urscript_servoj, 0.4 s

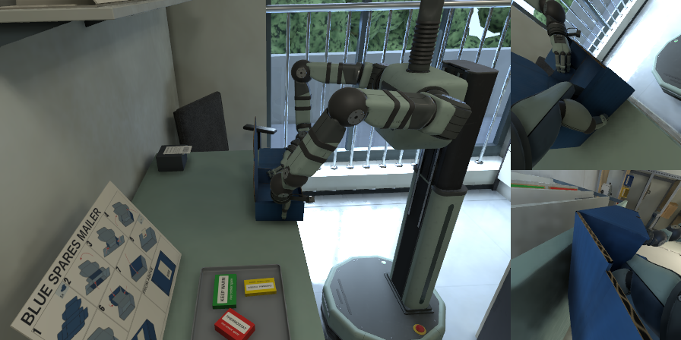R joints 99 18 4 111 -59 35 -154, 495 -113 38, 82 -1 -57, 2 100 0, 0, tips 13 32 104, 18 42 105, 2 42 104, -11 41 102. L joints 108 15 10 88 -24 -27 -95, 476 122 24, 0 0 -100, 7 100 0, 14, tips 13 -29 103, 17 -54 104, 4 -58 104, -10 -60 102. Torso joints 732. Base. Camera 599 1022 693, -3 -88 -48, -100 5 -2
servoj([1.7278, 0.3124, 0.0625, 1.9367, -1.0376, 0.6045, -2.6909]) # right
rq_move(255) # right
set_thumb([0.013, 0.032, 0.104]) # right
set_index([0.018, 0.042, 0.105]) # right
set_middle([0.002, 0.042, 0.104]) # right
set_ring([-0.011, 0.041, 0.102]) # right
servoj([1.8871, 0.2639, 0.1830, 1.5376, -0.4153, -0.4782, -1.6506]) # left
rq_move(210) # left
set_thumb([0.013, -0.029, 0.103]) # left
set_index([0.017, -0.054, 0.104]) # left
set_middle([0.004, -0.058, 0.104]) # left
set_ring([-0.010, -0.060, 0.102]) # left
set_torso([0.732])
set_base([0.000, 0.000, 0.0000])

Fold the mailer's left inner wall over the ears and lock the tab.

servoj([1.7192, 0.3136, 0.0626, 1.9296, -1.0443, 0.6023, -2.6994]) # right
set_thumb([0.017, 0.058, 0.091]) # right
set_index([0.015, 0.021, 0.095]) # right
set_middle([0.004, 0.035, 0.099]) # right
set_ring([-0.010, 0.038, 0.101]) # right
servoj([1.8870, 0.2633, 0.1840, 1.5371, -0.4161, -0.4782, -1.6502]) # left
rq_move(255) # left
set_thumb([0.014, -0.043, 0.097]) # left
set_index([0.017, -0.043, 0.101]) # left
set_middle([0.004, -0.052, 0.103]) # left
set_ring([-0.010, -0.057, 0.101]) # left
set_base([0.000, 0.000, -0.0001])
